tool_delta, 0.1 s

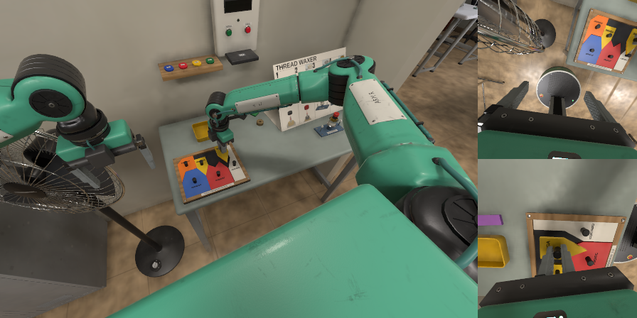R -67 584 511, 0 100 0, 57 0 -82, 14. L -260 357 240, 0 100 0, 90 0 44, 110. Camera 653, 0 79 62, 100 0 0

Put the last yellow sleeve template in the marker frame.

R500500516500499500486 L500500500500500500500
